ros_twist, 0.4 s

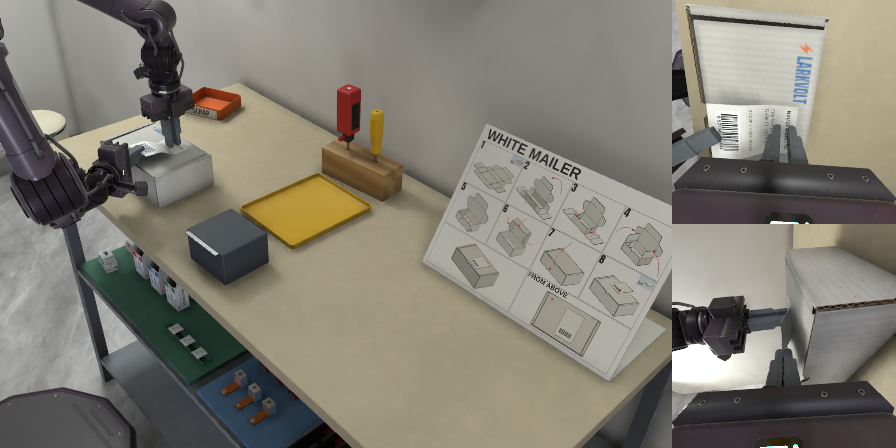R 446 30 101, 86 51 -8, -8 -4 -100, 0. L 538 34 93, 0 -1 -100, 100 0 0, 9. Base. Camera -199 -1274 886, 57 59 -58, 72 -69 1

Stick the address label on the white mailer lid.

right_twist: {linear: {x: -0.001, y: -0.001, z: 0.001}, angular: {x: 0.00, y: 0.00, z: 0.00}}
right_gripper: {position: 0.014}
left_twist: {linear: {x: 0.000, y: 0.000, z: 0.000}, angular: {x: 0.00, y: 0.00, z: 0.00}}
left_gripper: {position: 0.010}
cmd_vel: {linear: {x: 0.000, y: 0.000}, angular: {z: 0.000}}
